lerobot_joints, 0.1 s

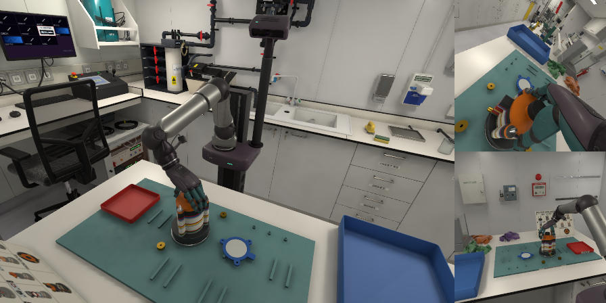R joints -15 41 -22 66 52 82 -103, 610 140 159, 0 1 -100, 1 100 1, 96, tips 15 -9 124, 21 101 126, 4 102 125, -12 103 121, -28 100 105. Torso joints 695. Base. Camera 1087 473 661, -81 -35 -47, -43 90 6
{"j1.pos": -14.5, "j2.pos": 41.3, "j3.pos": -21.7, "j4.pos": 65.7, "j5.pos": 52.5, "j6.pos": 81.5, "j7.pos": -102.9, "grip.pos": 100, "thumb_x.pos": 15.1, "thumb_y.pos": -9.2, "thumb_z.pos": 123.8, "index_x.pos": 20.8, "index_y.pos": 101.4, "index_z.pos": 125.6, "middle_x.pos": 4.1, "middle_y.pos": 102.5, "middle_z.pos": 124.9, "ring_x.pos": -12.3, "ring_y.pos": 102.9, "ring_z.pos": 121.5, "little_x.pos": -27.6, "little_y.pos": 100.2, "little_z.pos": 104.5, "t1.pos": 695.4, "forward.pos": 0.0, "left.pos": 0.0, "turn_left.pos": 0.0}

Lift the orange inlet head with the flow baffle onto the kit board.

{"j1.pos": -14.5, "j2.pos": 41.5, "j3.pos": -21.6, "j4.pos": 66.1, "j5.pos": 52.5, "j6.pos": 81.0, "j7.pos": -103.3, "grip.pos": 76, "thumb_x.pos": 14.9, "thumb_y.pos": -1.9, "thumb_z.pos": 124.7, "index_x.pos": 20.8, "index_y.pos": 98.5, "index_z.pos": 125.3, "middle_x.pos": 4.1, "middle_y.pos": 93.0, "middle_z.pos": 125.3, "ring_x.pos": -12.3, "ring_y.pos": 93.6, "ring_z.pos": 121.4, "little_x.pos": -27.7, "little_y.pos": 96.2, "little_z.pos": 106.4, "t1.pos": 695.4, "forward.pos": 0.0, "left.pos": -0.1, "turn_left.pos": 0.0}
